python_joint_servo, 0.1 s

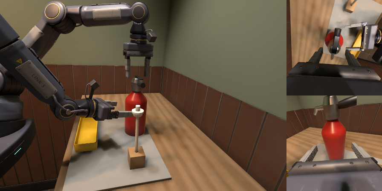R joints -53 58 -20 105 0 -44 2, 529 191 143, 74 62 -26, 64 -77 0, 110. L joints -5 39 5 48 -23 95 -56, 585 237 280, 0 -1 -100, -89 -45 0, 71. Torso joints 553. Base. Camera 597 -402 412, 3 94 -33, 100 -1 6
right.servo_j([-0.920, 1.020, -0.342, 1.841, -0.007, -0.772, 0.029])
right.gripper.move(0.110)
left.servo_j([-0.082, 0.689, 0.081, 0.838, -0.394, 1.660, -0.985])
left.gripper.move(0.071)
torso.move(0.553)
base.move(0.000, 0.000, 0.000)

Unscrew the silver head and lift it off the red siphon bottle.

right.servo_j([-0.890, 1.101, -0.330, 1.691, -0.010, -0.708, 0.034])
left.servo_j([-0.065, 0.680, 0.077, 0.945, -0.398, 1.560, -0.966])
